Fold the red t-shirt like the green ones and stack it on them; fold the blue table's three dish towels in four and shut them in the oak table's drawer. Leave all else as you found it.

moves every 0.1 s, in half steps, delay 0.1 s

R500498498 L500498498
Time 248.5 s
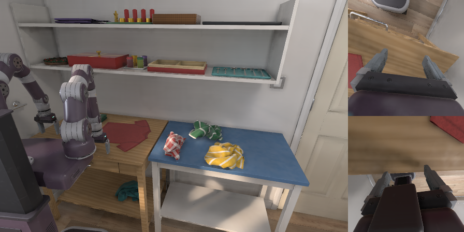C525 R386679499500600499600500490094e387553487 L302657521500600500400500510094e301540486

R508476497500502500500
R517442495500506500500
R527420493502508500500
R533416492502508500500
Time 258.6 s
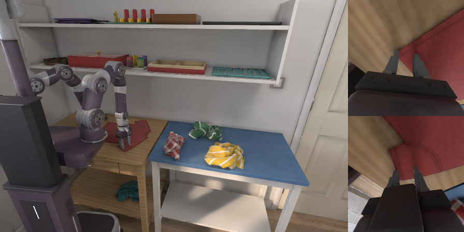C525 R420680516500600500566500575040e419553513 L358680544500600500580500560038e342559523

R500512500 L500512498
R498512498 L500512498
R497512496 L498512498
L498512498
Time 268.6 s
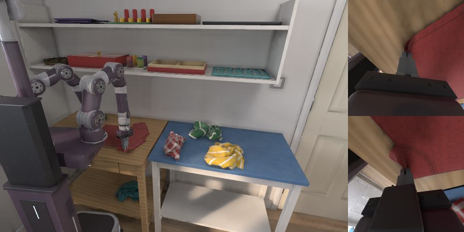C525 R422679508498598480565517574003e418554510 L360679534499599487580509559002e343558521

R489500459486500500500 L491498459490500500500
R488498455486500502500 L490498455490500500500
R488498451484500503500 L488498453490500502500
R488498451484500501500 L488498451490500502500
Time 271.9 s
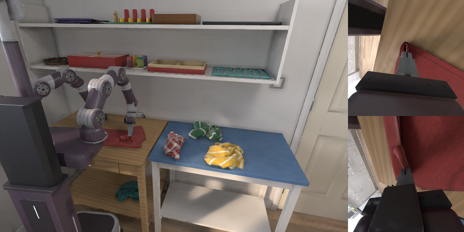C525 R425674537495590456496543590003e417562526 L358677534495589455492544589002e342565530

R499532508501484508500 L498510502498480511500
R498522502501490504500 L498506500497486507500
hold
hold
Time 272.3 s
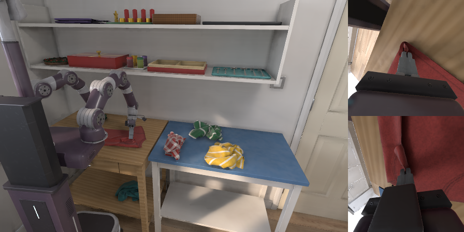C525 R425679539495590456487543589003e417568529 L358678534495588453479545587002e342569532

hold
hold
hold
R500498500500500500515 L500498498500500500514
R498496502500500500512 L498498500500500500513
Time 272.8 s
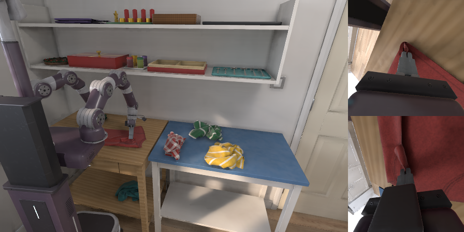C525 R425679539495590456487543589003e417568529 L358678534495588453479545587002e342569532

R498494502 L498496502
R498496502 L498496502
R499496506 L499496506
R500496512 L498498511
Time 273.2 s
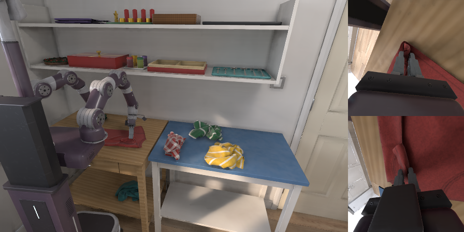C525 R425679540495590456487543589015e417568529 L358678535495588453479545587015e342569532

R501496520 L499498516
R502496524 L500496522
R505496528e503506520 L499496527e497506505
R505496530 L497498527
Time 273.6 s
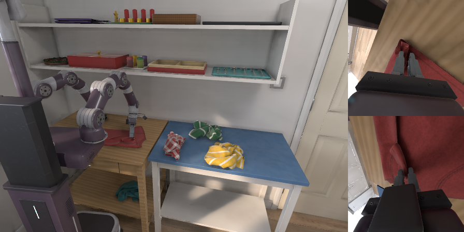C525 R426678544495590456487543589015e417570531 L358678539495588453479545587015e341570534

R502498522 L498498523
R500500510 L499498518502500500500
L498498514
L495500505502500500500
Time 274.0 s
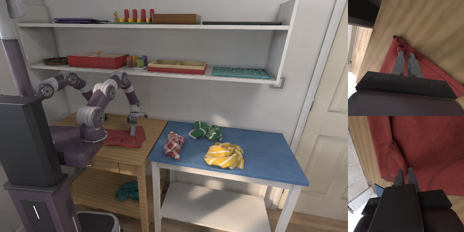C525 R427678549495590456487543589015e418570534 L358677544495588453479545587015e341571536

hold
hold
hold
hold
R503478504510502498504 L497480505510498500504
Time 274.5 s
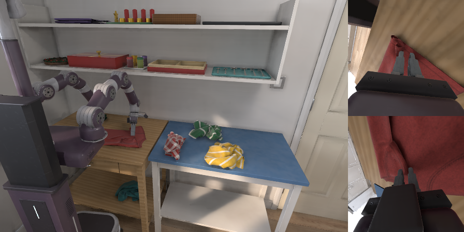C525 R427678549495590456487543589015e418570534 L358677545495589454479544587015e340571537

R508458509520504497508 L494460511520494499508
R510450508524502496500 L490452514526492498500
R508452511524502496504 L490454514526494500504
R508452513524502496500 L493454516526494500500
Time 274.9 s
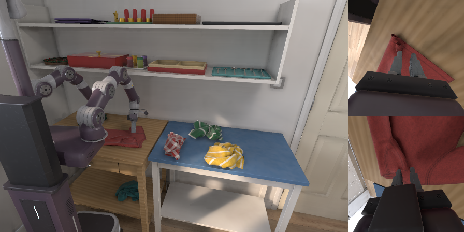C525 R428672551496594467489532594023e418561530 L357671547498594465476533591023e338561533

R510452512524502496504 L493454517526494500504
R510452510522502498500 L493454516524494500500
R508454511522502498504 L493454516524494500504
R508454511524502496500 L493456516526492500500
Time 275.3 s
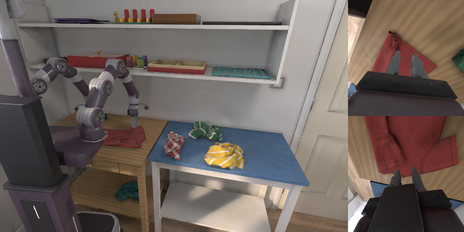C525 R430662554498599484491515598031e418550521 L356661551499599484471515595031e335549525

R508456511522504496500 L492458514524494500500
R505470505514502498500 L493472507514496500500
L496490503
hold
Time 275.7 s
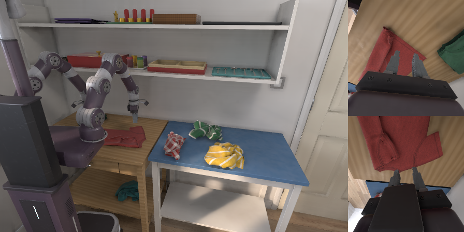C525 R432654556500600499493501600035e417542514 L354654554500600499467501595035e332542518

R498500500
R497500507 L501500504500502500500
R493512542500492500500 L508512535500514500500
R490524581500484500500 L516528568500526500497
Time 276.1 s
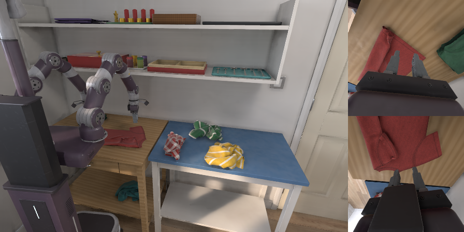C525 R432654557500600499493501600035e417543514 L354654555500600500467500594035e332542519

R488534597500482500500 L521536584500532500500
R488534593502482500500 L520536580502532500500
R489532577502480500500 L517534564502532500500
R491530563502480500497 L513532551502532498500
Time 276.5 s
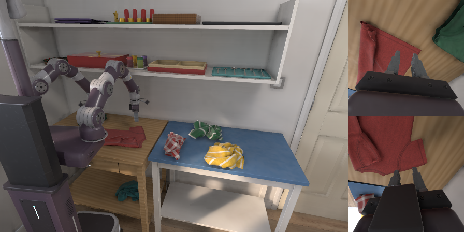C525 R430660576500600499481501598035e416555526 L359661571499600499488501599032e335554529

R493532544502480500500 L508532537502532498500
R495534527502482500500 L506532523502530500500
R498534514 L502532510502518500497
R499534504502496500500 L500532502
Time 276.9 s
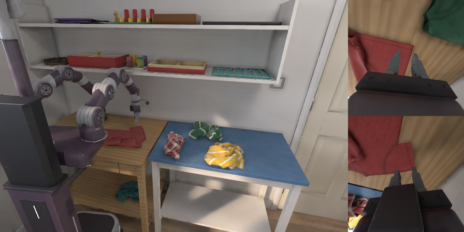C525 R429667586500600498468502595032e415566534 L361667579500600499509501600032e337564535

R500532498 L498532498502502498500
R500532498502500500500 L498532498
R498534498 L498534498
R498532498 L500530498
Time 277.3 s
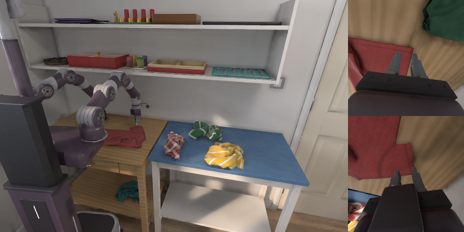C525 R429676587500600499465501594032e416572536 L361675580500600499515501599029e338569538

R498520498 L500518498
L498504498
hold
hold
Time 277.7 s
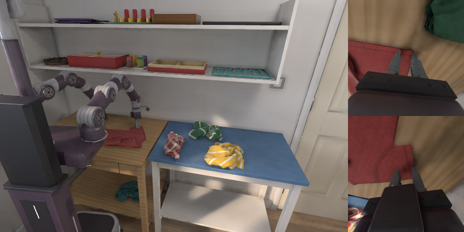C525 R429681587500600499465501594032e416575537 L361680580500600499515501599029e339572539

hold
R500498498
hold
R499496496
R499496496
hold
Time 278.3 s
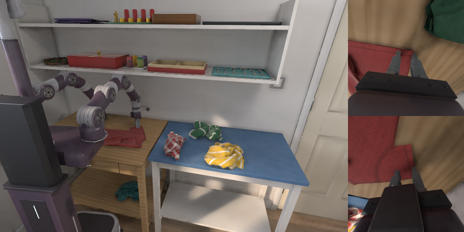C525 R429680587500600500465501594032e416575537 L361680580500600499515501599029e339572539

hold
R498504498 L500502498
R498508498 L500506498
R498508498 L498508498
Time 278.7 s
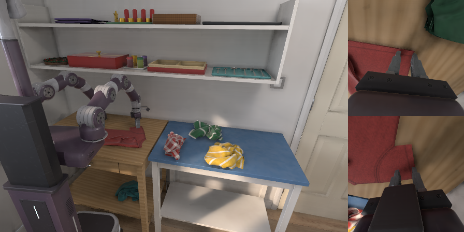C525 R429681586500600499465501594032e416575537 L361680580500600499515501599029e339572539

R500508498 L498508498
R500508498 L498508498
R498508498 L500508498
R498504498
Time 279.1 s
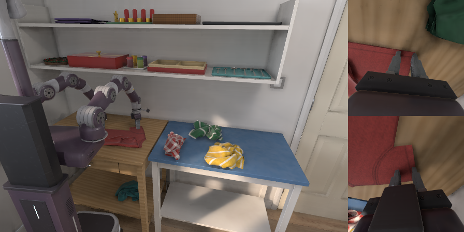C525 R429683587500600499465501594032e417577537 L361682580500600499515501599029e339574539

L498504498
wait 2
R498502498
R498504498
hold
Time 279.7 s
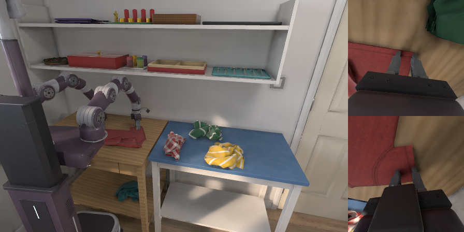C525 R429684586500600500465500594032e417578538 L361682580500600499515501599029e339574539

hold
R501504496500500500496 L499504494500500500497
R503504491500500500491 L499504492500500500492
R502502489 L496504490
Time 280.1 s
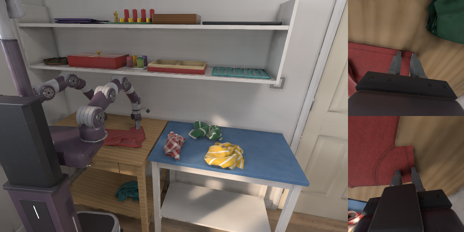C525 R429684586500600500465500594028e417578538 L361682580500600499515501599026e339574539

R500502490498500500496 L496504490500500500496
R500504490 L496504489
R500504490500500500495 L498504488500500500496
R500502488
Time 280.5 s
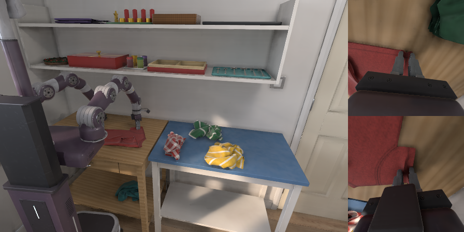C525 R430684585500600500465500594014e417577537 L361682578500600500515500599013e339573539

R500504490498500500495 L497504492500500500496
R501504492 L496504490
R501504492
hold
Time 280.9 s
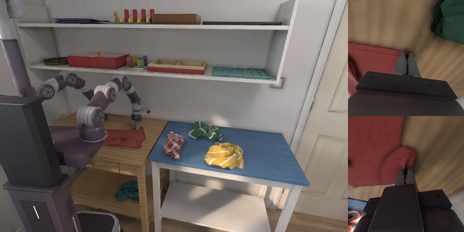C525 R430684584500600500465500594009e418576537 L361682577500600500515500599008e339572538

hold
R499504496500500500497 L497504494498500500497
R499504494
L499504494500500500503
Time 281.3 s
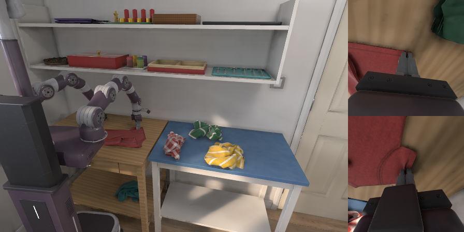C525 R430684584500600500465500594005e418576537 L361682577500600500514500599004e339572538

hold
hold
R499504494498500498496
L497504496500500500495
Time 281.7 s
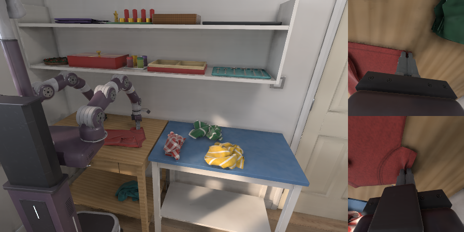C525 R430684584500600500465500594004e418576536 L361682577500600500514500599005e339572538

hold
hold
hold
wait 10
R499484492504506499500 L499496496504500499500
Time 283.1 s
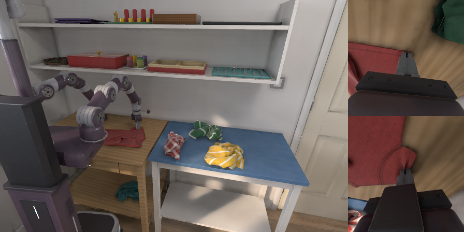C525 R430684583500600500465500594004e418576536 L361682577500600500514500599003e339572538

R498466488510514498500e498482490 L499488494510500498500e501476496
R498456486513516496500e493452473 L497482492513500496500e504480497
R494454479513516496500 L496480490513500496500e498472486
R494458475514518498500 L496480489513500496500e498474486
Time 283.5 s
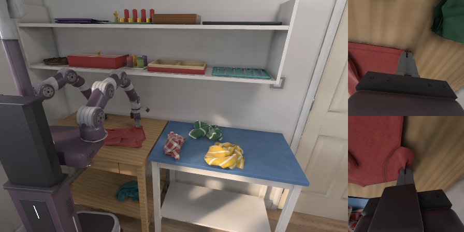C525 R430679582502600506473495596004e417569533 L361680576502600506514494599003e339568537

R493462473514518498500e497474484 L496482489513500496500e500474488
R494466466512516498500e493456469 L496486487511500496500e499486492
R493468461514516498500 L497486484511500496500e499480484
R492472457514516500500 L495486485514500498500e501480482
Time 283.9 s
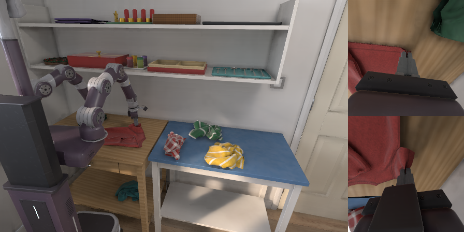C525 R429670575506598517486484598004e415558526 L360677574505598517514483598003e339562533

R492478453512516500500 L495486483515500495500e501482484
R492484453512518500500e498484486 L497490482513500496500e496488478
R492488453514518500500 L497492482513500496500
R491494451514516500500 L497494480513500496500
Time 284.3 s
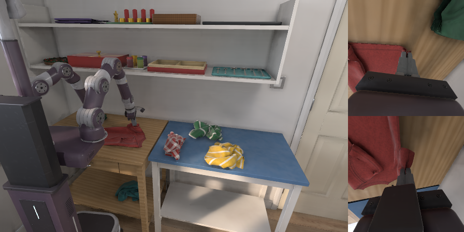C525 R428666565509596526499474596004e414549519 L360674570508596527513473595003e338558529

R489498449514516500500 L496496476513500496500
R489504451514516500500 L494500477513500496500
R490506455512516498500 L494502479511500496500
R494508465510512500500 L495504483510500496500
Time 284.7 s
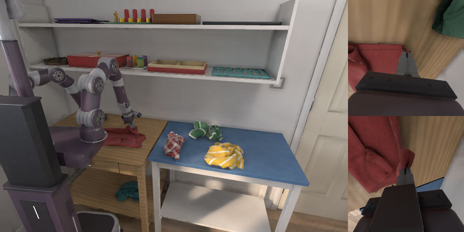C525 R426666555512593536510463592004e412547510 L359674566512593536512463592003e333561517

R494510475509510503500 L496504489508500499500
R488510480509508505500 L496502490506500499500
R494510479509508503500 L496502489508500497500
R500516474510512500500 L496504487510500496500
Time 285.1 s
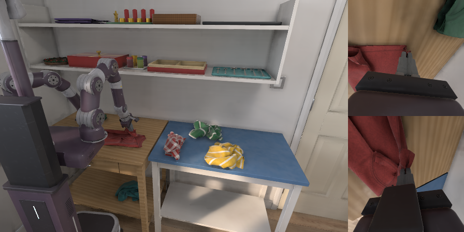C525 R425668550513591540517458589004e412548508 L359675564513591540512458590003e330565509

R497522470514514502500 L494506489512500498500
R496526474516514501500 L494506491514500498500e492516479
R497528480515514504500 L499506492515500495500e506502497
R498532486515516504500 L501510494515500493500e511502504
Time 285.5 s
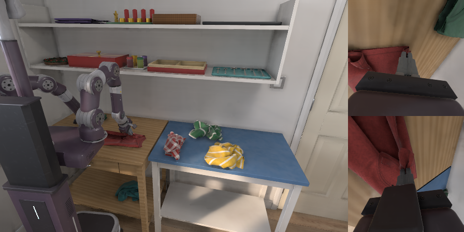C525 R424673544516586549527449582004e413553510 L358676561514586548511450586003e326570503

R498532488515514504500 L505510495513500494500
L503504495507502495500e507504503
R497502496504502501500
hold
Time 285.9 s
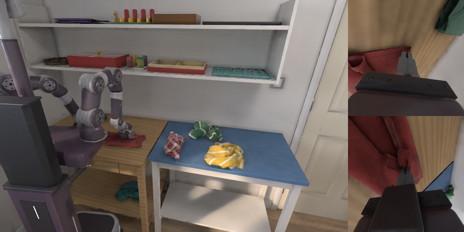C525 R424678543518582554534443575004e414561513 L358678561517582554510444582003e328570503

hold
hold
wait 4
R498500500
hold
